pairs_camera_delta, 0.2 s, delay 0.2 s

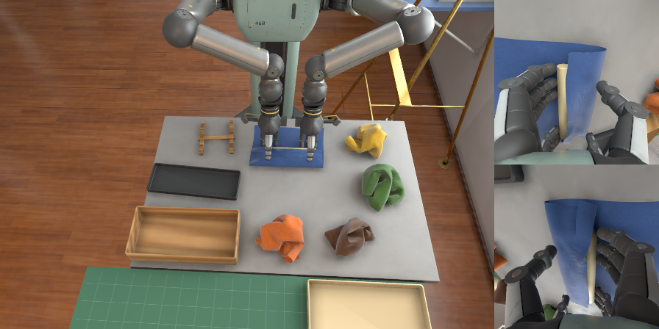R 76 -54 1288, 1 79 61, 8 -61 79, 60, tips 0 -40 145, 23 38 147, 0 38 147, -23 38 147. L 217 -48 1281, 3 80 60, -8 60 -80, 59, tips 0 40 145, 23 -37 147, 0 -37 147, -23 -38 147. Base. Camera 1870, -4 -54 -84

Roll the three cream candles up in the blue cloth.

R: position x=+0 y=+9 z=-5 grip=+1 thumb thumb_x=+0 thumb_y=+0 thumb_z=+0 index index_x=+0 index_y=+0 index_z=+0 middle middle_x=+0 middle_y=+0 middle_z=+0 ring ring_x=+0 ring_y=+0 ring_z=+0 | L: position x=+0 y=+10 z=-6 rotation rx=-0.1 ry=+0.0 rz=+0.0 thumb thumb_x=+0 thumb_y=+0 thumb_z=+0 index index_x=+0 index_y=+0 index_z=+0 middle middle_x=+0 middle_y=+0 middle_z=+0 ring ring_x=+0 ring_y=+0 ring_z=+0
